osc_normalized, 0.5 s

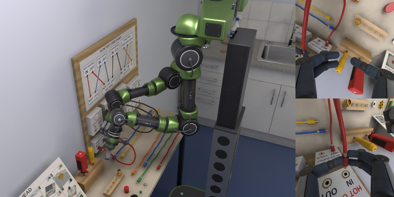R 492 294 1053, 20 41 -89, -8 91 41, 7, tips 0 -10 125, 12 13 131, -12 14 132. L 413 406 1052, 40 -18 -90, -31 90 -32, 24, tips 0 21 129, 12 -20 131, -12 -20 130. Base. Camera -260 1354 2106, 36 -76 -54, -91 -42 -1

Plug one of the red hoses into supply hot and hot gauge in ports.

[0.143, 0.002, 0.003, 0.000, 0.021, 0.014, 1.00, 0.000, 0.000, 0.000, 0.000, 0.000, 0.000, 0.000, 0.000, 0.000, -0.003, -0.002, 0.001, 0.000, 0.000, 0.000, 0.62, 0.000, 0.000, 0.000, 0.000, 0.000, 0.000, 0.000, 0.000, 0.000, 0.000, 0.000, 0.000]
